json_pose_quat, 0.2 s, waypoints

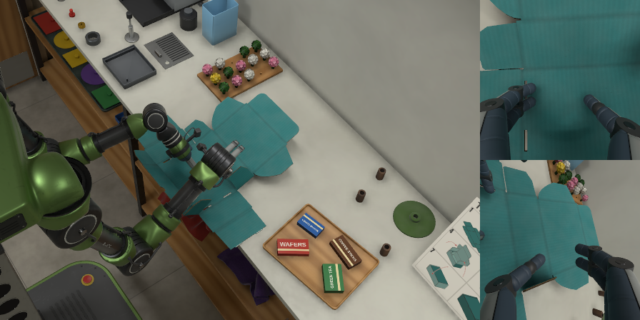R 647 -73 119, 74 39 -55, 63 -11 77, 45, tips 0 -31 146, 12 31 147, -12 31 147. L 577 37 22, 42 -1 -91, -12 -99 -5, 73, tips 0 45 146, 12 -44 147, -12 -44 146. Base. Camera -76 -942 1679, 38 44 -81, 80 -60 5
{"right": {"position": [0.647, -0.073, 0.119], "rotation": [0.162, 0.595, 0.649, 0.446], "gripper": 0.045, "thumb": [0.000, -0.031, 0.146], "index": [0.012, 0.031, 0.147], "middle": [-0.012, 0.031, 0.147]}, "left": {"position": [0.577, 0.037, 0.022], "rotation": [0.011, -0.975, 0.064, -0.215], "gripper": 0.073, "thumb": [0.000, 0.045, 0.146], "index": [0.012, -0.044, 0.147], "middle": [-0.012, -0.044, 0.146]}, "base": [0.000, 0.000, 0.000]}

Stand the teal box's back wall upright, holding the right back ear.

{"right": {"position": [0.652, -0.085, 0.143], "rotation": [0.149, 0.679, 0.584, 0.418], "gripper": 0.040, "thumb": [0.000, -0.029, 0.146], "index": [0.012, 0.029, 0.147], "middle": [-0.012, 0.029, 0.147]}, "left": {"position": [0.576, 0.038, 0.004], "rotation": [0.014, -0.975, 0.066, -0.210], "gripper": 0.074, "thumb": [0.000, 0.046, 0.146], "index": [0.012, -0.045, 0.147], "middle": [-0.012, -0.045, 0.148]}}
